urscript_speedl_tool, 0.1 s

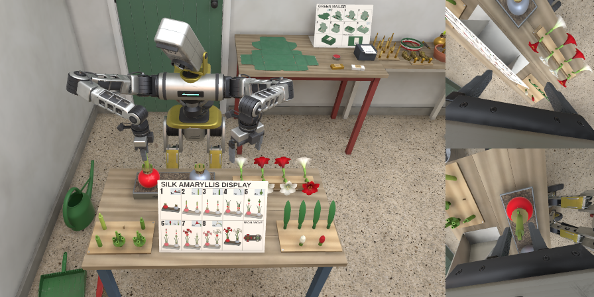R -299 1029 1055, 1 100 0, -4 0 100, 36. L 108 874 915, 0 100 0, 81 0 58, 110. Base. Camera 1254, 2 68 73, 100 -3 0

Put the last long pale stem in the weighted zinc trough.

speedl(in_tool([0.058, -0.026, -0.076, 0.00, 0.00, 0.00]), a=5) # right
rq_move(171) # right
speedl(in_tool([0.000, 0.000, 0.000, 0.00, 0.00, 0.00]), a=5) # left
rq_move(0) # left
set_base([0.000, 0.000, 0.00])
